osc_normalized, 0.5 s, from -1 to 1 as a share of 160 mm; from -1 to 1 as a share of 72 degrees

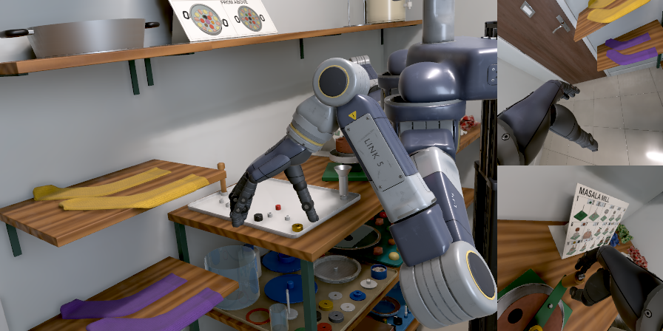R 234 -849 211, 0 4 -100, 21 -98 -4, 36, tips 15 21 124, 24 72 126, 7 72 125, -10 42 59, -22 40 54. L 322 350 282, 0 0 -100, -100 0 0, 96, tips 15 12 123, 21 -106 124, 4 -106 125, -13 -107 122, -28 -104 102. Base. Camera 177 1030 567, 25 -93 -27, -97 -23 -9

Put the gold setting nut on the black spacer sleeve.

[0.003, 0.000, 0.233, 0.000, 0.000, 0.000, 0.23, 0.000, 0.000, 0.000, 0.000, 0.000, 0.000, 0.000, 0.000, 0.000, 0.001, 0.000, 0.018, 0.000, 0.001, 0.015, 0.000, 0.000, 0.000, 0.000, 0.000, 0.000, -1.00, 0.000, 0.000, 0.000, 0.000, 0.000, 0.000, 0.000, 0.000, 0.000, 0.000, 0.000, 0.000, 0.000, 0.000, 0.000, 0.000, 0.000, 0.000]
